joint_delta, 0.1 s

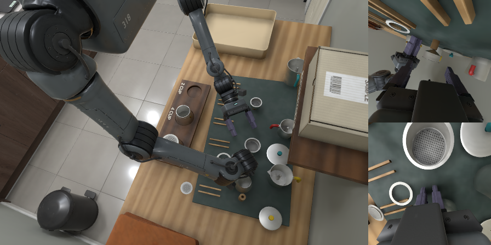R joints 11 6 -9 60 -42 -62 -40, 436 -158 27, 0 20 -98, 100 -6 -2, 17. L joints 5 19 -58 69 5 15 -151, 408 -21 94, 62 -72 -30, 71 69 -18, 85. Torso joints 716. Base. Camera 412 -432 970, -26 38 -89, 93 34 -13

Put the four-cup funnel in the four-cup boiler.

R499500500500500500500500 L530458471391534587430500 B500500500
